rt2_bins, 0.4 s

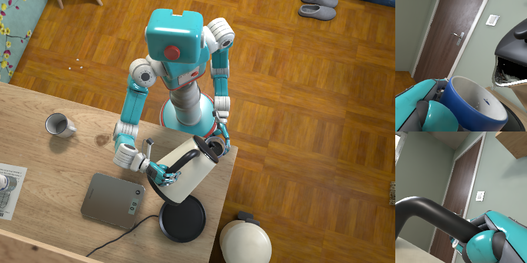R 420 -208 312, 41 75 -52, 81 -4 58, 0, tips 10 30 79, 14 31 82, 2 29 79, -7 28 78, -19 31 71. L 371 -48 120, 37 -91 -17, -93 -37 0, 63, tips 10 8 81, 13 -74 79, 2 -73 81, -9 -73 80, -19 -70 66. Camera 539 -181 1187, -23 10 -97, 48 87 -3

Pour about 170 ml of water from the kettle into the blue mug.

0 128 128 128 128 128 128 255 128 128 129 128 127 127 128 128 128 128 127 127 127 129 128 128 128 128 128 128 128 23 128 128 128 128 128 128 128 128 128 128 128 128 128 128 128
